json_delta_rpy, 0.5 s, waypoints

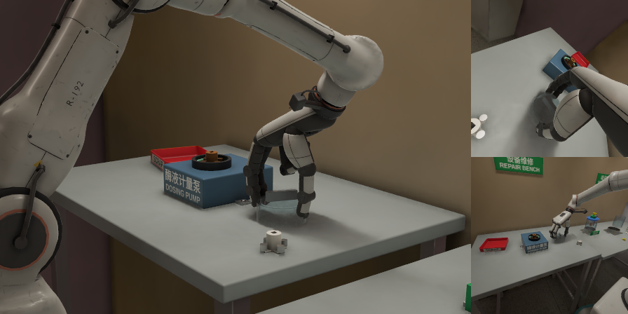R 606 28 36, -1 0 -100, 4 100 0, 81, tips 20 16 176, 34 117 178, 8 118 178, -15 60 79, -31 59 72. Camera -326 -796 408, 69 69 -23, 71 -70 0

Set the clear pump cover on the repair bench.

{"arm": {"position": {"x": 0.2, "y": 0.1, "z": 1.6}, "grip": 0.62, "thumb": {"thumb_x": 0.3, "thumb_y": -2.6, "thumb_z": 0.3}, "index": {"index_x": 0.3, "index_y": 1.6, "index_z": 0.1}, "middle": {"middle_x": 0.0, "middle_y": 1.0, "middle_z": 0.0}, "ring": {"ring_x": -0.3, "ring_y": 0.5, "ring_z": -0.4}, "little": {"little_x": 0.7, "little_y": -0.1, "little_z": 0.0}}}
